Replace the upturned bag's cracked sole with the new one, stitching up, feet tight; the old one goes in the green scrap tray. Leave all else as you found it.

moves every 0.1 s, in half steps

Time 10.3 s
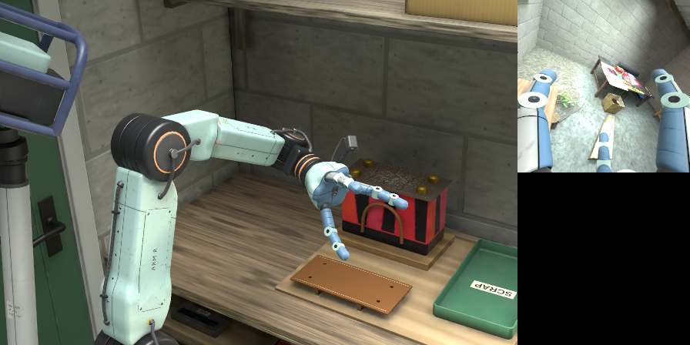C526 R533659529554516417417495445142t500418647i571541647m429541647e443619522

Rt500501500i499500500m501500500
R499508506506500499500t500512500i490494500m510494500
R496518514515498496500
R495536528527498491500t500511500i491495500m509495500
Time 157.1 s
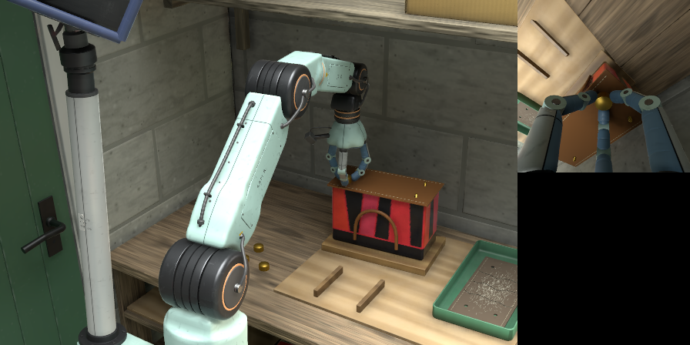C526 R538696643500600500540500592022t500480645i516509644m484509645e497613568

R498502500500614502500
R498502500500614502500
R498502500498614500500
R498502500498612500500
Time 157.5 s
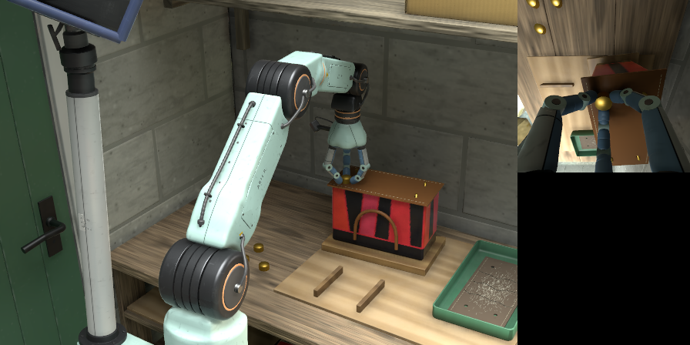C526 R538696642500600500595500530021t500480645i517509644m484509645e497613568

R498502500500612500500
R500502500500612500500
R500502502500614500500
R500502502500614500500
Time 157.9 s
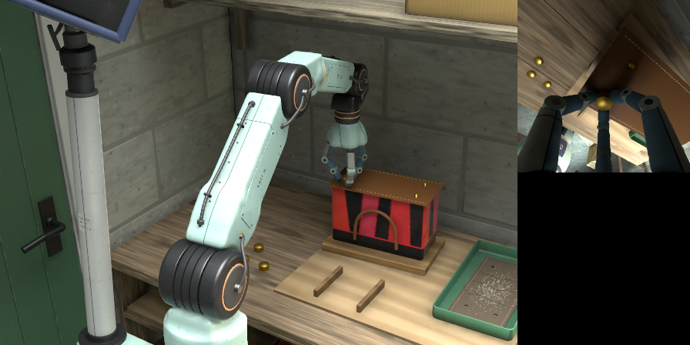C526 R538697642500600500586500449021t500481645i517509644m484509645e497613568

R500502502500612500500
R500502502500612500500
R500502502500612500500
R500502502500612500500
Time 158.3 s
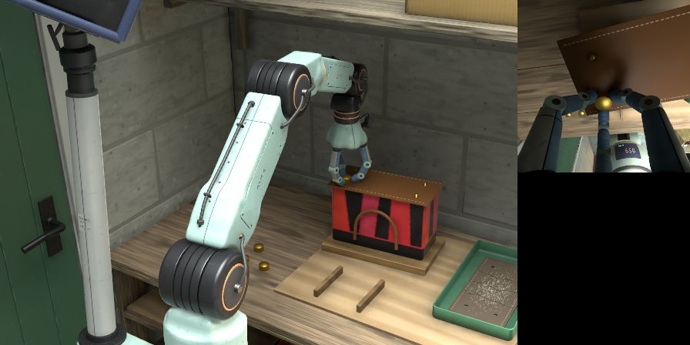C526 R538697642500600500530500405021t500481645i517509644m484509645e497613568

R500502502500606500500
R500502502500566500500
R500502502500524500500
Ri490495496m509494495
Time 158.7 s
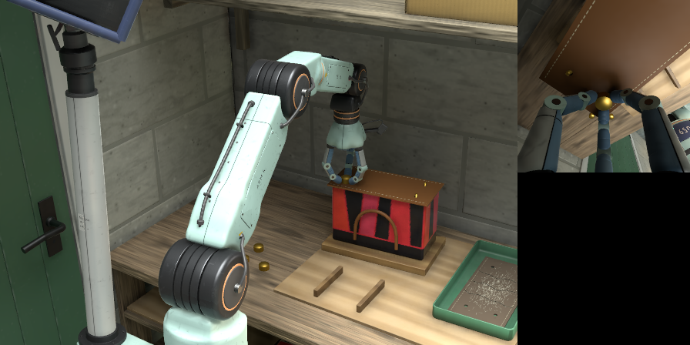C526 R538697642500600501469501405021t500481645i517509644m484509645e497613568

hold
R502500500t500505498i492496497m507495496
R502498500500498500500t500502499i497498499m502499499
R502494500500492500500t500499500i501500500m499501500
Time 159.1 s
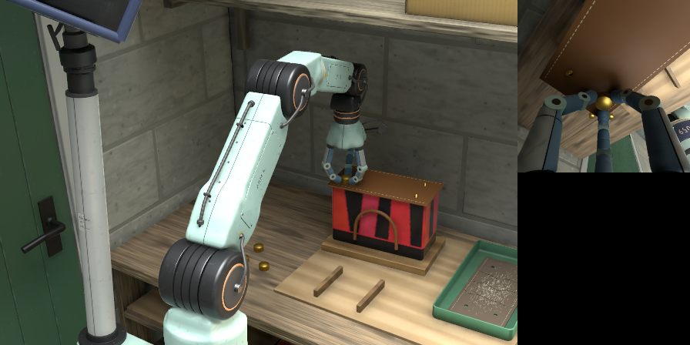C526 R538696642500600500470501405022t500480645i517510645m484509645e497613568

R500490500500474500500t500497500i503501500m498502500
R500490500500452500500t500496500m498502500
R500494500500420500500t500497500
R500498500500396500500t500498500i502501500m497502500
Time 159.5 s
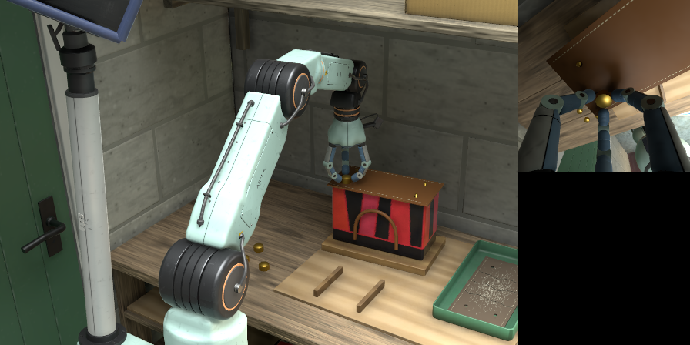C526 R538695642500600500505500400029t500477645i519510645m481511645e497612568

R500500500500384500500t500498501i503502501m496502501
R500500500500382500500t500497501i503502501
R500500500500382500500i503502501
R500500500502384500500m498501501
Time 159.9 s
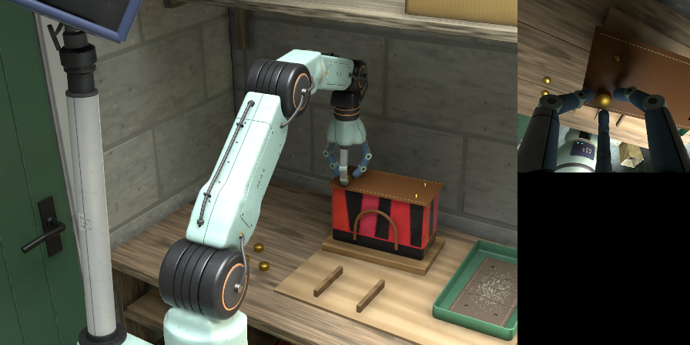C526 R538695643500600500580500440035t500474646i522512646m478513646e497613568

R500500500502384500500i501501501
R500500500500382500500
R500500500500382500500
R500500500500382500500
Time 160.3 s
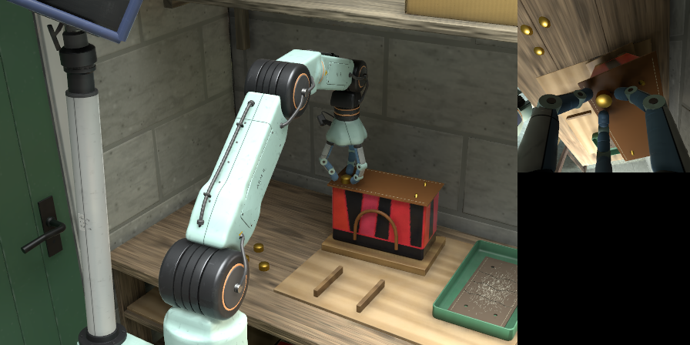C526 R538695643500600500598500522037t500473646i523513647m477513647e497613568

R500500500500382500500
R500500500500382500500
R500500500500384500500
R500500500500384500500
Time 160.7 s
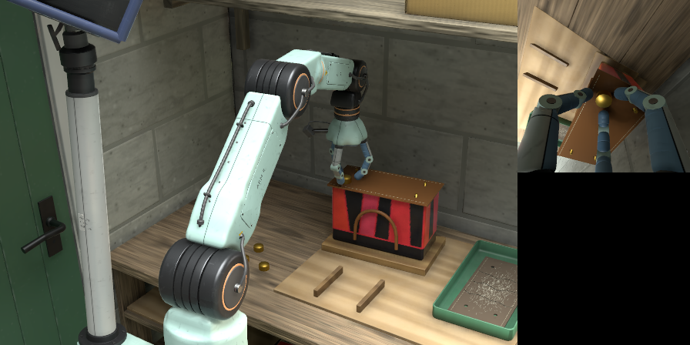C526 R538695642500600500545500589037t500473646i523513647m477513647e497613568

R500500500500382500500
R500502500500384500500
R500502500500384500500
R500500500500382500500
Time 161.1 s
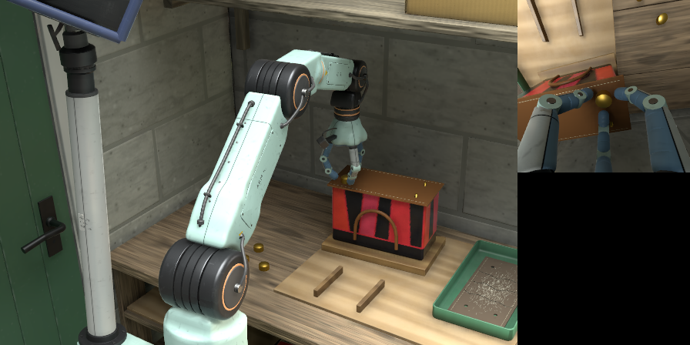C526 R538695642500600500461500592037t500473646i523513647m477513647e497613568

R500500500500382500500
R500500500500384500500
R498500500500382500500
R498500500500382500500
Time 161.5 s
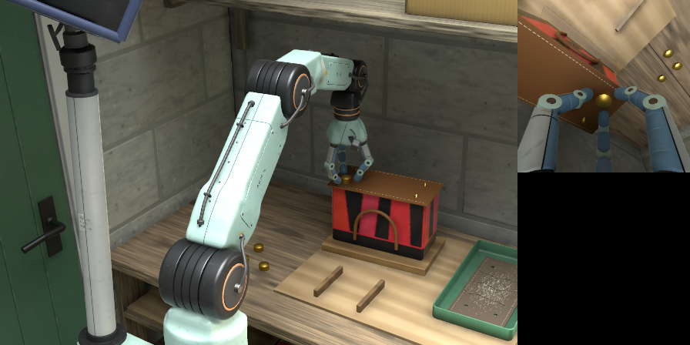C526 R538695642500600500404500529037t500473646i523513647m477513647e497613568

R500500500502382500500
R500500500502384500500
R500504500500384500500
R500510500500392500500
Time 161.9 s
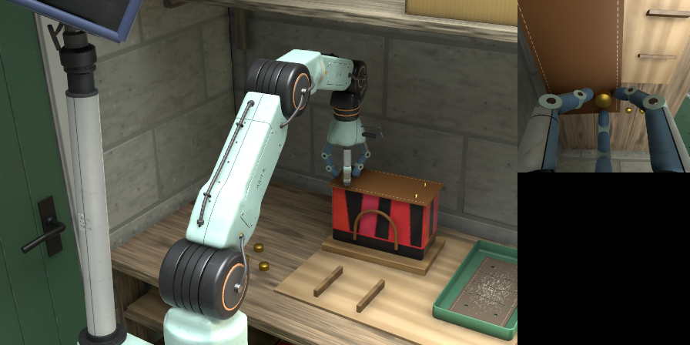C526 R537695642500600500411500455037t500473646i523513647m477513647e497613568

R500508500500430500500
R500502500500476500500
R500500500
hold
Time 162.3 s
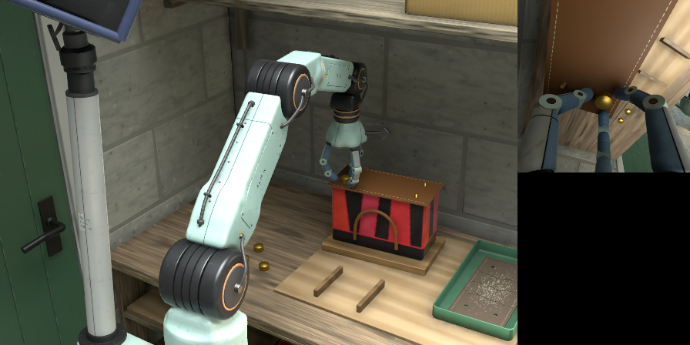C526 R537696643500600500437500422037t500473646i523513647m477513647e497613568

Rt500505500i494497500m505497500
Rt500503500i498499499m502499499
Rt500505498i493496497m508496497
R500500500500504500500t500504500i495497500m505497500
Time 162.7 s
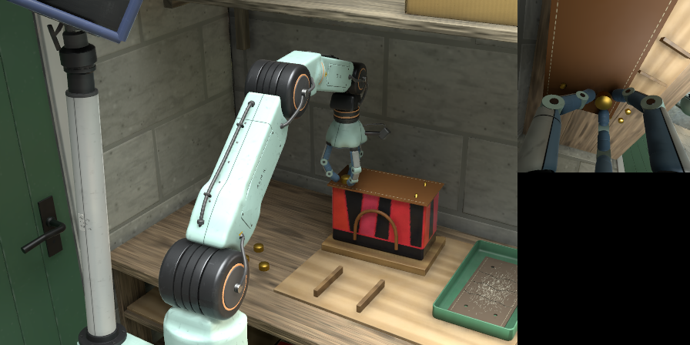C526 R538696642500600500437500423027t500478645i519511645m482511645e497613568

R500500500500508500500i497499501m503498501
R500500500500518500500i503502501m501499501
R500500500500536500500t500501499i497498498m503498498
R500502500500570500500t500506497i490495495m509495495
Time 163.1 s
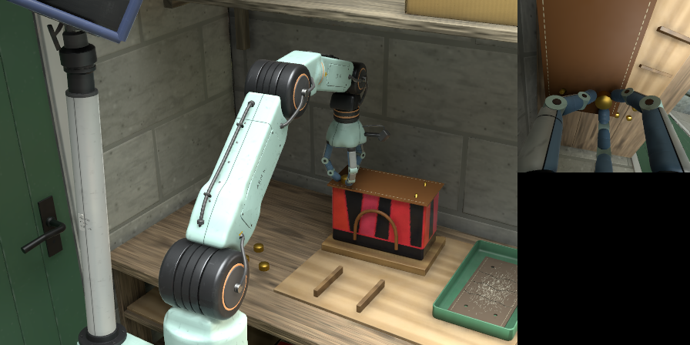C526 R537696643500600500421500438024t500479646i518510646m484510646e497613568

R500502500500600500500i489494495m510494495
R500500500500614500500t500507497m509494495
R502498500498618500500t500508496i489494495m510493494
R502498500498618500500t500510495i488493494m512492493
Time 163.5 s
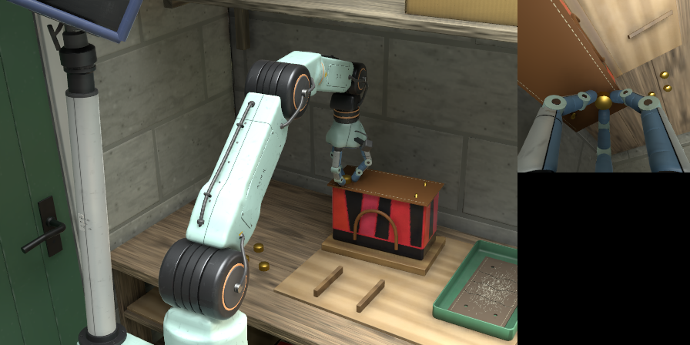C526 R538696643500600499402500517022t500480645i516510645m485509645e497613569

R500500500500618500500
R500498498500620500500i487492493
R500498498500618500500m512491493
R500498498500618500500
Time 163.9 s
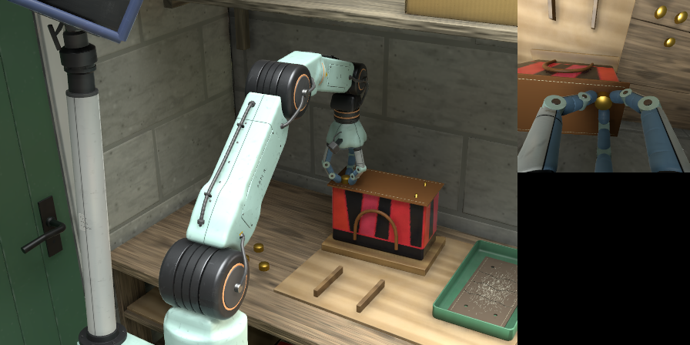C526 R538697643500600500452500588021t500480645i516509645m485509645e497613569

R498498498500618500500
R498498498498618502500
R498498498498618502500
R498498498500618500500
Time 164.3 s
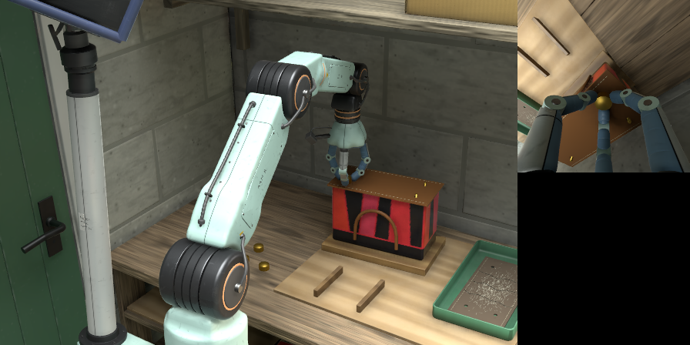C526 R538697643500600500537501593021t500481645i516510645m485509645e497613569

R498498498500618500500i489492494
R498498500500620500500
R498498500500620500500
R498498500500618500500
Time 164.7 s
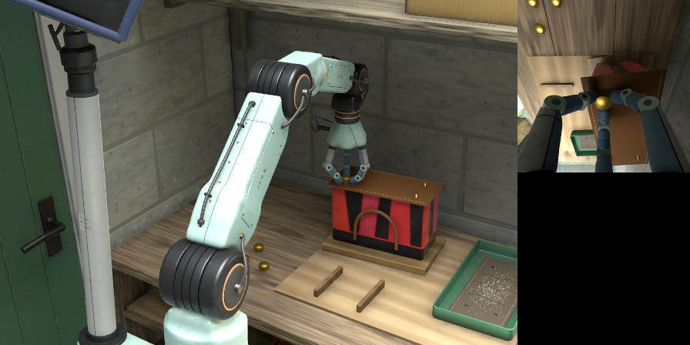C526 R538697642500600500595500530021t500481645i516509645m485509645e497613568

R498498500500618500500
R498498500500618500500
R498498502500618500500
R498498502500620500500
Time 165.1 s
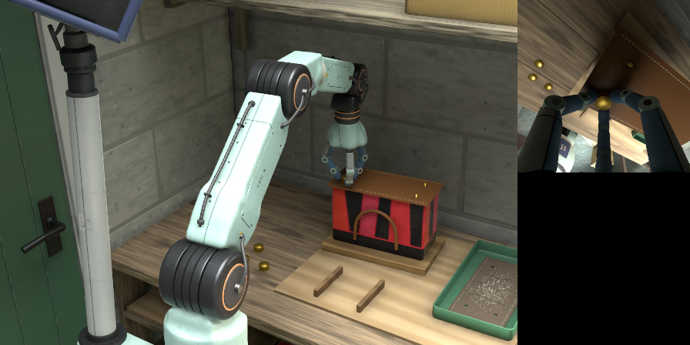C526 R538697642500600500584500445021t500481645i516509645m485509645e497613568

R498498502500618500500
R498498502500618500500
R498498502500620500500
R500498502500618500500m512490492
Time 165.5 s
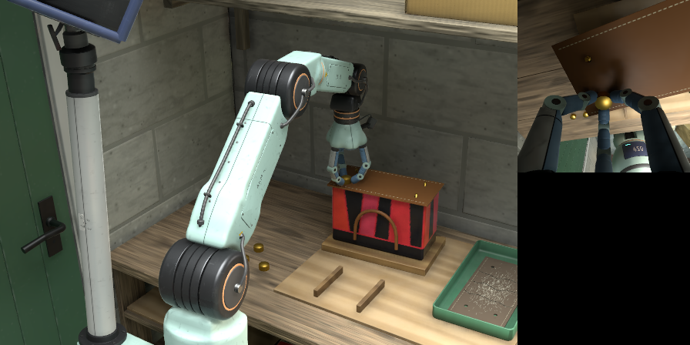C526 R538697642500600500510500401021t500481645i516509645m485509645e497613568

R500498502500608500500
R500498502500568500500
R500498502500526500500
hold
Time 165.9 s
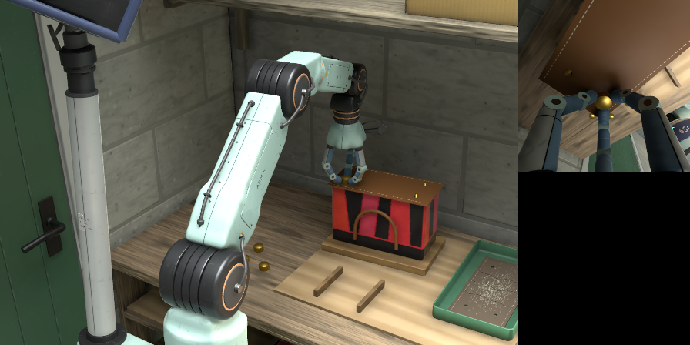C526 R537697642500600500468500405021t500480645i516509645m485509645e497613568

hold
R500494502500496500500t500507497i491494496m509492495
R502492502500490500500t500502499i497498499m503497499
R502490502500472500500t500499500i501500500m499501500
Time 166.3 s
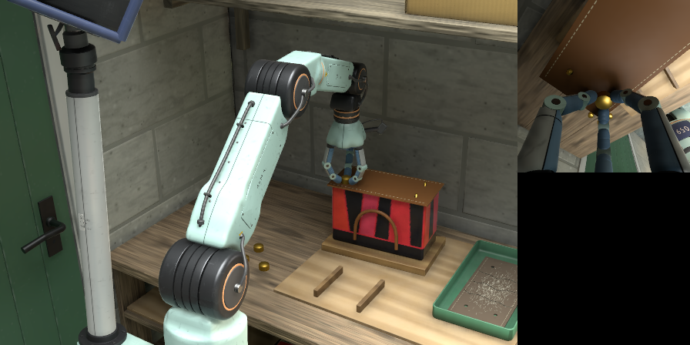C526 R538696642500600500473500404023t500480645i517510646m484509646e497613568

R502488502500450500500t500497500i503501500m498502500
R500492500502420500500t500496500i503501499m497502499
R500498500502396500500t500498500
R500500500500384500500t500498500i503502500m496502500
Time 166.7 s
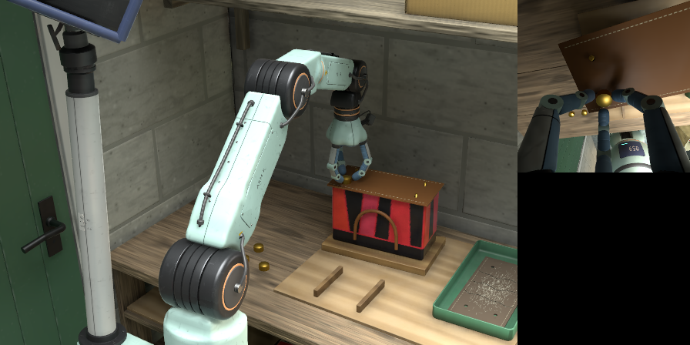C526 R538695643500600500536500407029t500477645i519511645m481511645e497612568

R500500500500382500500t500498501i503502501m496502501
R500502500500382500500t500497501i503502501
R500500500502382500500
R500500500502384500500t500498501
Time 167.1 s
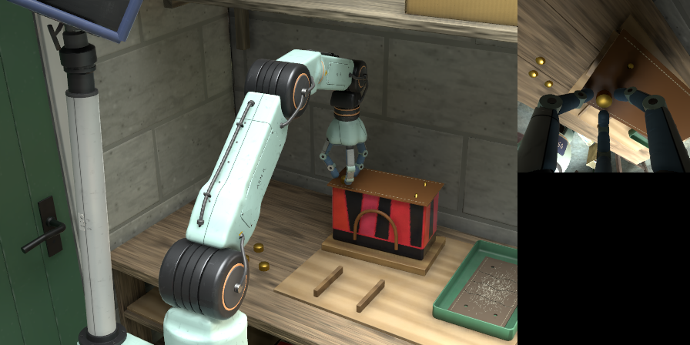C526 R538695643500600501595500468035t500474646i522513646m478513646e497613568

R500500500500384500500m499501501
R500500500500382500500i501500500
R500500500500382500500
R502500500500382500500
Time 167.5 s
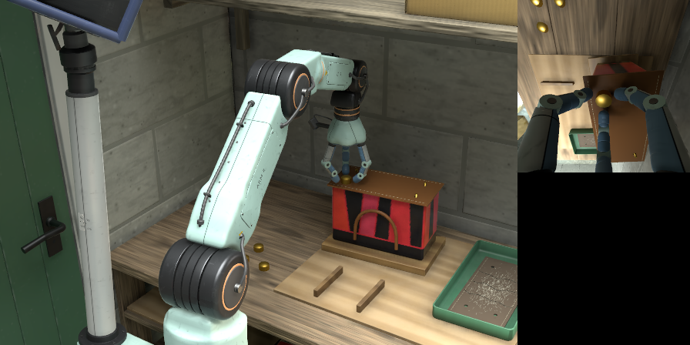C526 R538695643500600500585500553037t500473647i523513646m477514647e497613568

R500500500500382500500
R500500500500384500500
R500500500500384500500
R500500500500382500500
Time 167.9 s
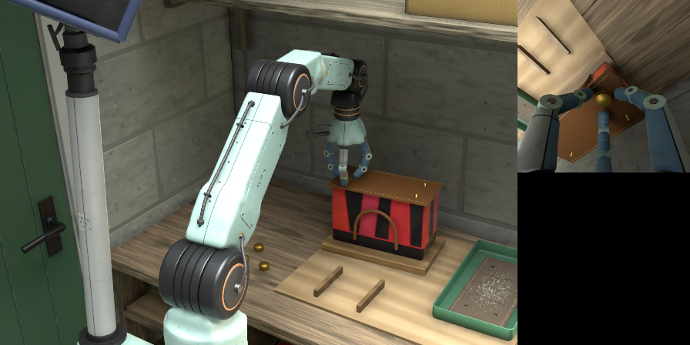C526 R538695643500600500514500599038t500473647i523513646m477514647e497613568

R500500500500382500500
R500500500500384500500
R500500500500382500500
R500500500500384502500
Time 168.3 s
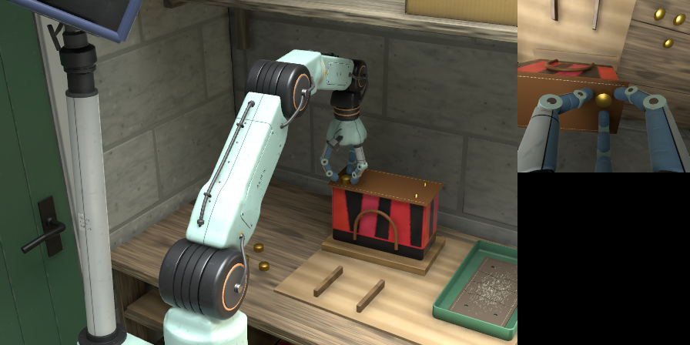C526 R538695643500600499433501574038t500473647i523513646m477514647e497613568

R500500500500382500500
R500500500502382500500
R500500500502382500500
R500500500500382500500
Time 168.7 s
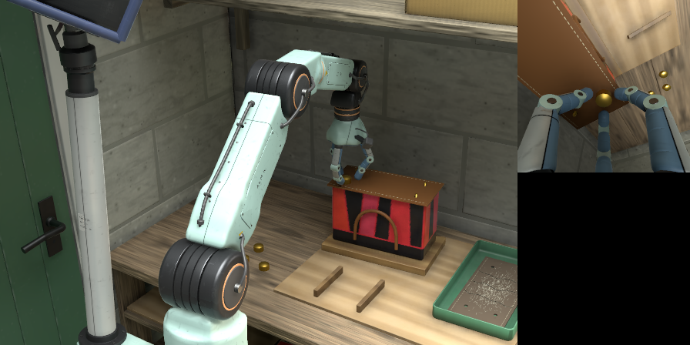C526 R538695643500600500400500496038t500473647i523513646m477514647e497613568

R500500500500382500500
R500506500500384500500
R500512500502390500500
R500510500502430500500
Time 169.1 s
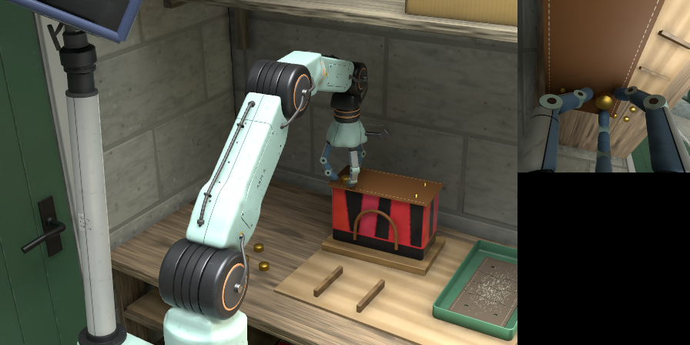C526 R538696643500600500434500425038t500473647i523513646m477514647e497613569

R500502500500476500500
hold
hold
R500500500t500506500i495498501m506497500
Rt500503499i499500500m502499499
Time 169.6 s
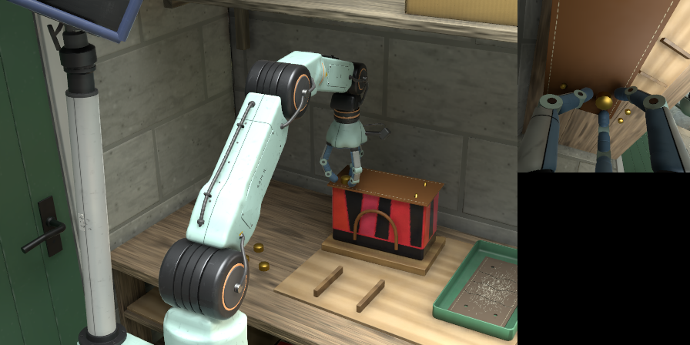C526 R538696643500600500438500422036t500474647i523513646m477513647e497613569

R500500500500502500500t500506498i493496498m508495497
R500500500500506500500t500511496i487492494m513492494
R500500500500520500500t500513495i483490492m517490492
R500500500500536500500m514492493
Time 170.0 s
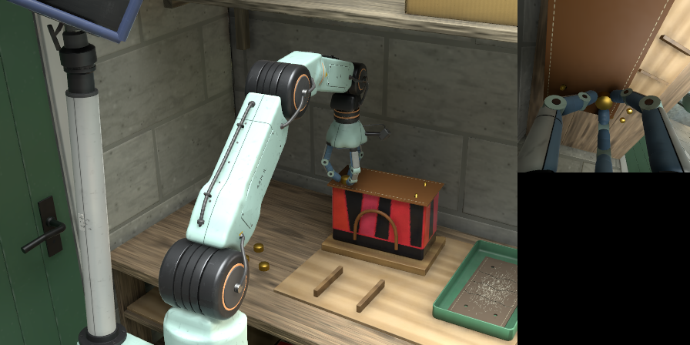C526 R538696643500600500432500426022t500481645i517509645m484509645e497613569

R500500500500570500500
R500500500500602500500
R500500500498616500500i487494494m512493494
R500500500498620500500
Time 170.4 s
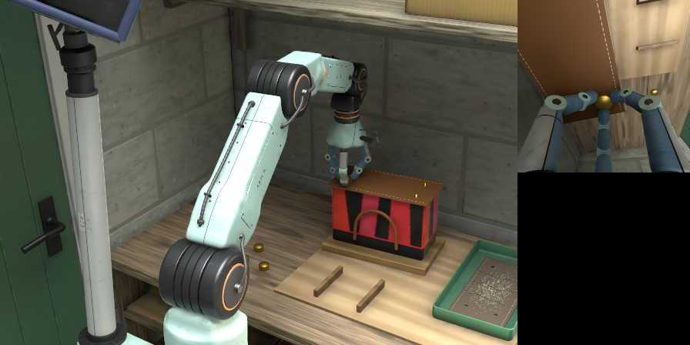C526 R538696643500600500401500484021t500481645i517509645m485509645e497613569

R500500500500620500500
R500500500500620500500
R500500500498618500500
R500500500498618500500
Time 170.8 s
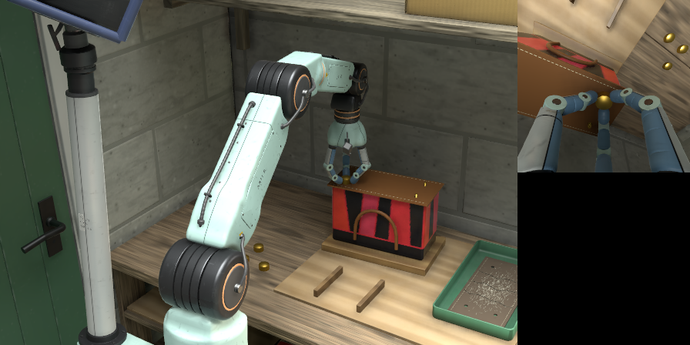C526 R538696643500600500425500566021t500481645i517509645m485509645e497613569

R500500500500620500500
R500500500500618500500
R498500500500620500500
R498500500500618500500
